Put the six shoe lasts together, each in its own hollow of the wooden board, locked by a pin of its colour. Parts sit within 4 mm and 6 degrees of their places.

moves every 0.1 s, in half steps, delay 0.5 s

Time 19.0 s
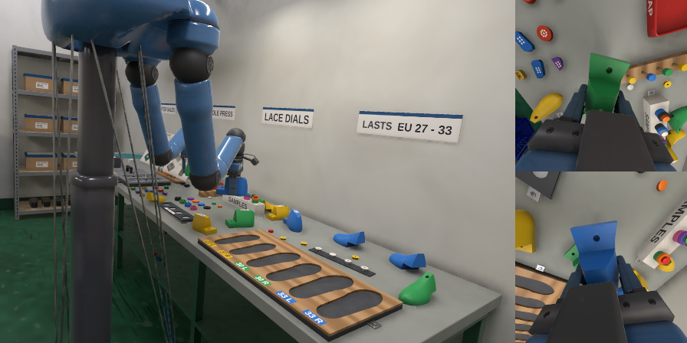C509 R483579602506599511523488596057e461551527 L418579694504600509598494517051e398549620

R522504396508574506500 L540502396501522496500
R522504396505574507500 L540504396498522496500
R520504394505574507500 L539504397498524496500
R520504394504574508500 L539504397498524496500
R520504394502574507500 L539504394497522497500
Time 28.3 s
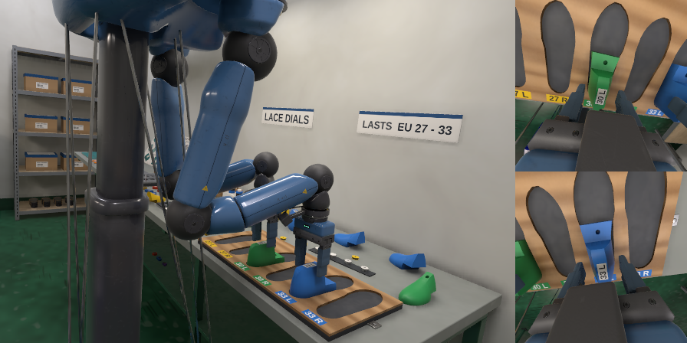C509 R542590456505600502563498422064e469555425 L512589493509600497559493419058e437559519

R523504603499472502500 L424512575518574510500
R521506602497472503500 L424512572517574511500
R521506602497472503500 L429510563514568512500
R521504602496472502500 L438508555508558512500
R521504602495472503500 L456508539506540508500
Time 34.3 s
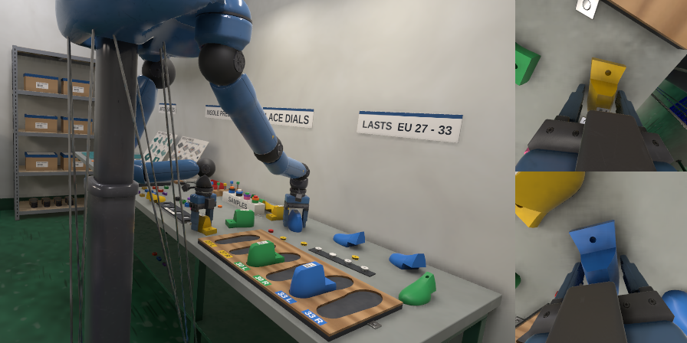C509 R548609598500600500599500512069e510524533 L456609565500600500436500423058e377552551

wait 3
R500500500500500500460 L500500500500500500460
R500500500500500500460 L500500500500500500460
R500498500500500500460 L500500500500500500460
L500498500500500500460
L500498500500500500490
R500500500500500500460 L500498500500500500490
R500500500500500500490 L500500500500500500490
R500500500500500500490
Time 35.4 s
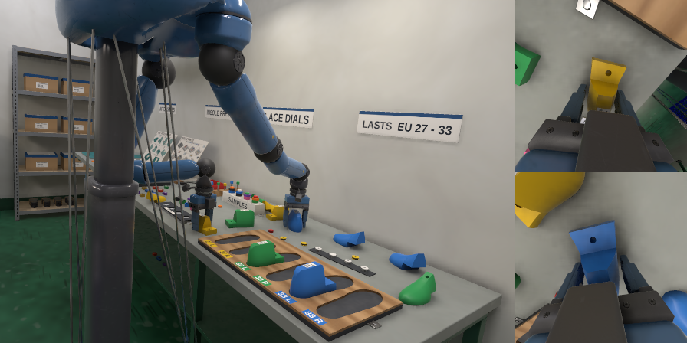C509 R548609598500600500599500512069e511524533 L456609565500600500436500423047e377552551

R500490500500500500490 L500490500
R500474500 L500472500
R500444500 L500446500
R498412499 L498416499
R498398490 L507402498501498493500
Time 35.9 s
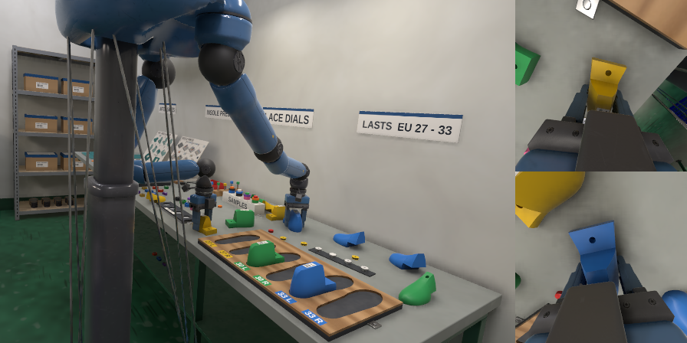C509 R548609598500600500599500512057e511524533 L456609565500600500437500423046e377552551

R499400476500504500500 L521402500504492480500
R503418450500510500500 L542420491502476473500
R505444423499516502500 L566446477495454475500
R506470403500518500500 L570470460487438481500
R508488394505520497500 L557484438481432489500
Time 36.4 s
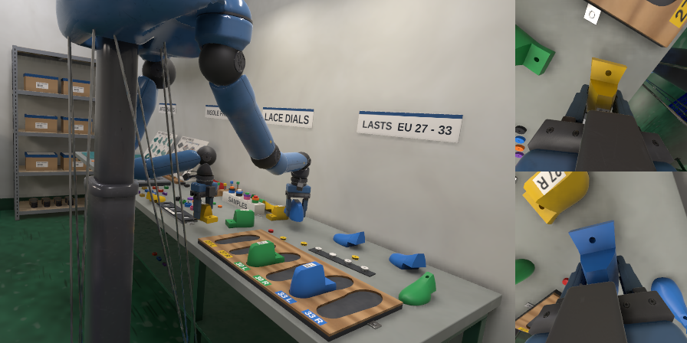C509 R548595598500600500599500512057e508529529 L456595566501600500437501423046e378553551

R509498393510522495500 L543492427478430495500
R507498393512520492500 L536496423476430498500
R505498395512520489500 L533502423475430502500
R507498396509522489500 L533508423476430506500
R508500394506522492500 L532522428484432513500
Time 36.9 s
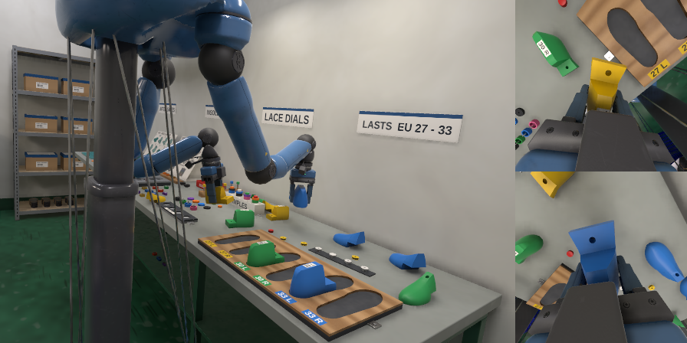C509 R549579580501600501600499500057e506540517 L470579559521598501472507404046e385555556

R508500394505520494500 L527542437490438521500
R508500394504520495500 L516560456497454526500
R507500393504522495500 L503572481504478527500
R507500393501522496500 L494564498506496521500
R507498393498522496500 L493542502505500510500
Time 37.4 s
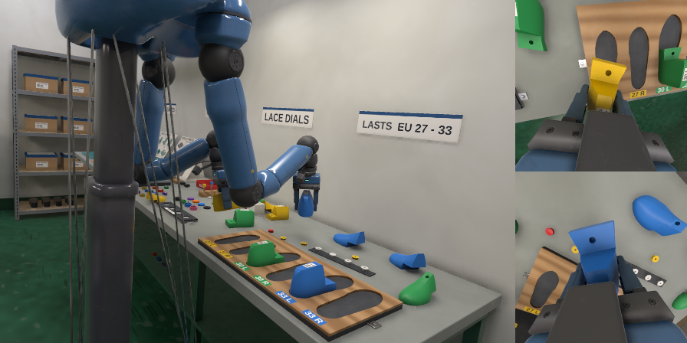C509 R551578554510599510598492482057e496553494 L480579540521598495531488406046e398558561

R505498392497522497500 L496522502
R505498392497520497500 L499508502500500500500
R508500391497520497500
R509500390497522497500
R506500390497522497500
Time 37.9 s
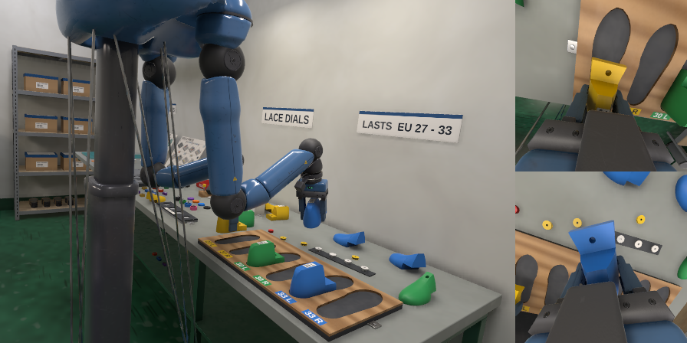C509 R554579522517598512591489461057e485558477 L483596531500600500562499421046e410559558

R506498390496522499500
R506498390493522499500
R506498390493522499500
R506500390494522500500
R505500389494522500500
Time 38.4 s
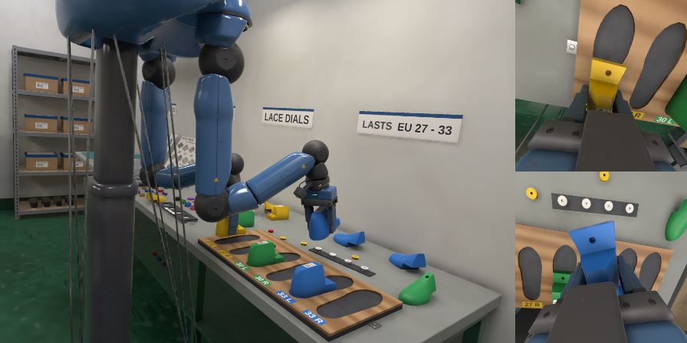C509 R555578492521598507581486444057e475559471 L483598531500600500562500421046e410559558

R505502389496522502500
R504506390496520505500
R502524402499518510500
R499546418503516518500
R497562445506512524500
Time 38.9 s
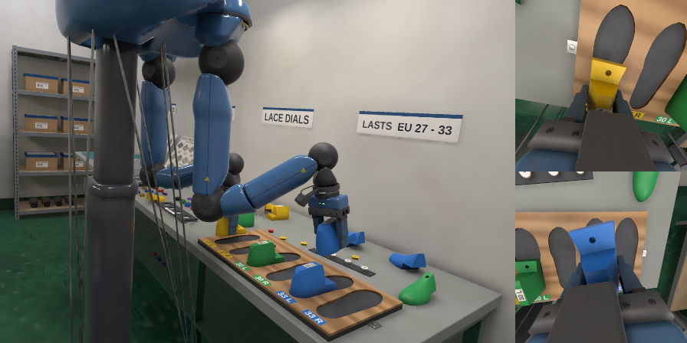C509 R557579462522598498568484429057e473559471 L483598531500600500562500421046e410559558

R495570478508506525500
R495560496507502519500
R497540500
R499520502
R499506502
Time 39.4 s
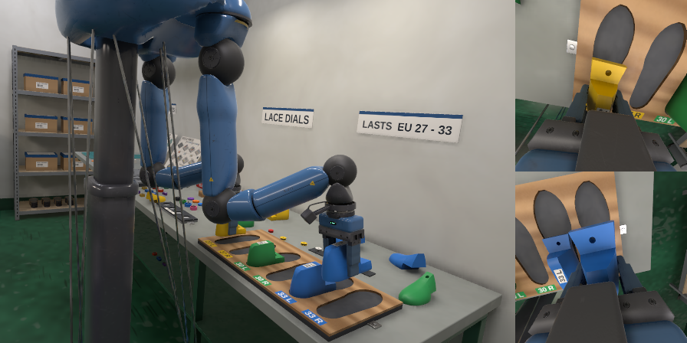C509 R557586437511599496557491418057e481559468 L483598531500600500562500421046e410559558

hold
hold
hold
R500498500
hold
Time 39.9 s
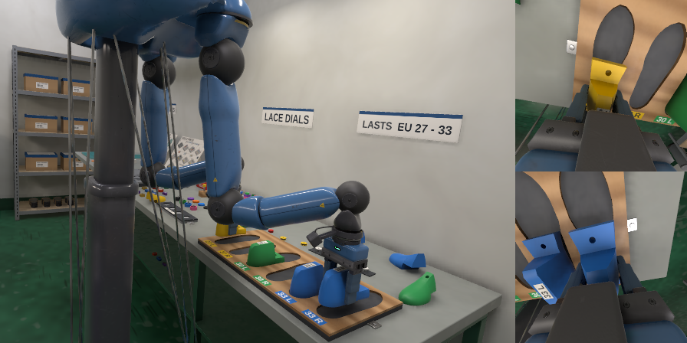C509 R556598436500600500556500417057e485558466 L483598531500600500562500421046e410559558

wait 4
R499496502
hold
hold
hold
R501514498 L501514498
R503528497 L501530498
R501526498 L501528498498500499500
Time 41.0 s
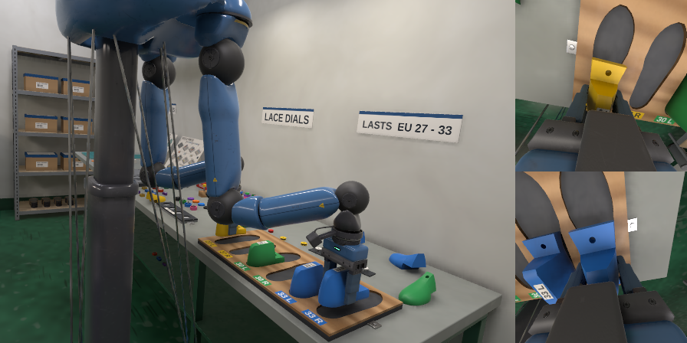C509 R556598436500600500556500417057e485558466 L483598531500600500562500421046e410559558

R500516500 L500518500
R499510502 L499512502
R499508502 L499510502
R497506500 L498508499
R497502497 L497504497
hold
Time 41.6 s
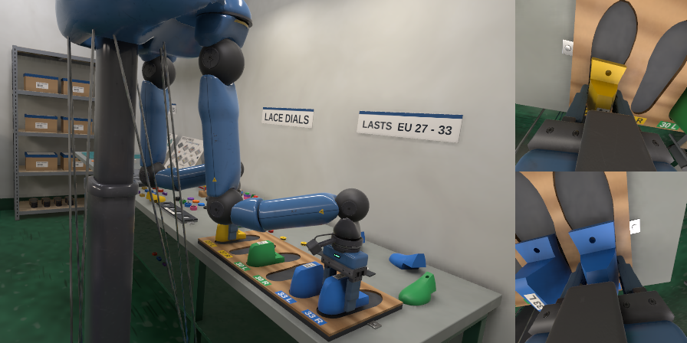C509 R556603435500600500556500417057e484559466 L483603531500600500562499421046e409559558

hold
hold
R499500502500500500510 L499500502500500500510
R499500502500500500507 L499500502500500500508
hold
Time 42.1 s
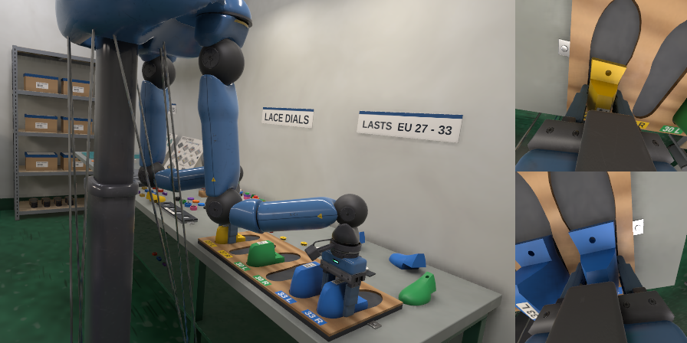C509 R556606435500600500556500417057e483559467 L483606531501600499562499421046e409559558

R500500500 L500500500
hold
hold
hold
hold
R500488500 L500490500
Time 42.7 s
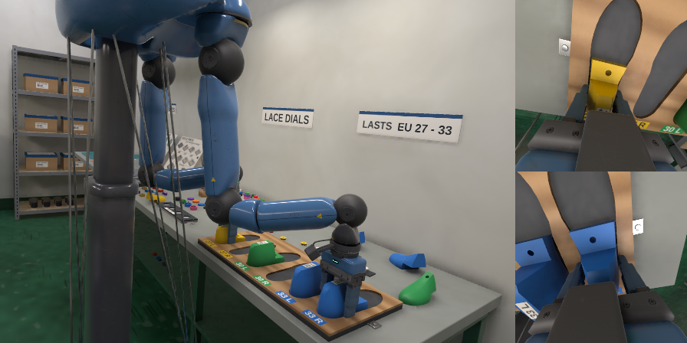C509 R556606435500600500556500417064e483559467 L483606531501600499562499421046e408559558

R500472500 L500472500
R500446500498500496500 L500446500498500496500
R503420500493500489500 L501420498496500489500
R508410512491496482522 L507412511496500483519
R516418534492488478500 L517418533495500478500
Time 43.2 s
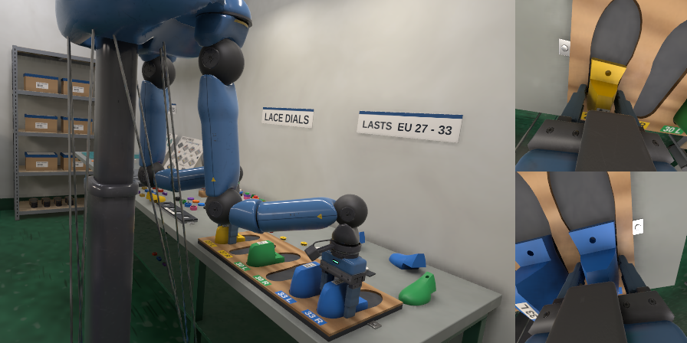C509 R556606435500600500556500417064e483559467 L483606531500600499562499421054e408559558

R524438562493478481500 L526436559495500478500
R530462585495468488500 L533462582500502484500
R534482599498464493500 L537482599506502492500
R534492605500464497500 L539490603510500495500
R534496605500462500500 L539494603510500498500
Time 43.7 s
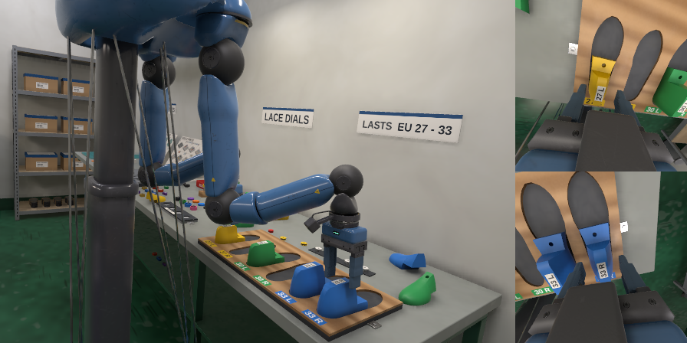C509 R558587437510599495557490419064e483559467 L484588532510599497561491421054e408559558

R533496604500462500500 L536496603510500501500
R532494605500462500500 L534494605510500501500
R532492605500462500500 L534494605510502501500
R532492605500462500500 L534494605507502501500
R532494605500462500500 L536492603506500502500
